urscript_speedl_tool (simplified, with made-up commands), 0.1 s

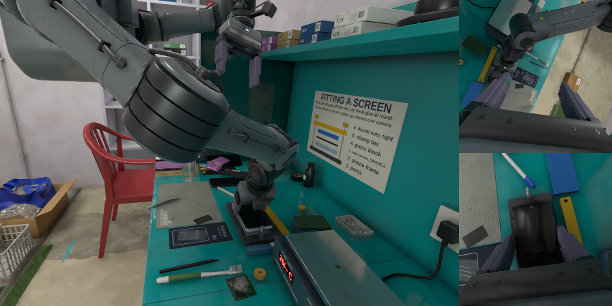R 78 385 650, -9 84 54, 97 -6 24, 77. L 21 7 610, -2 88 -47, -84 -27 -47, 88. Base. Camera 1185, 1 31 95, 100 -4 0

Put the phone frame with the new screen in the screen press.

right: speedl(in_tool([0.002, -0.005, 0.037, 0.12, 0.03, -0.02]), a=5)
right: rq_move(74)
left: speedl(in_tool([0.000, 0.000, 0.000, 0.00, 0.00, 0.00]), a=5)
left: rq_move(16)
set_base([0.000, 0.000, 0.00])
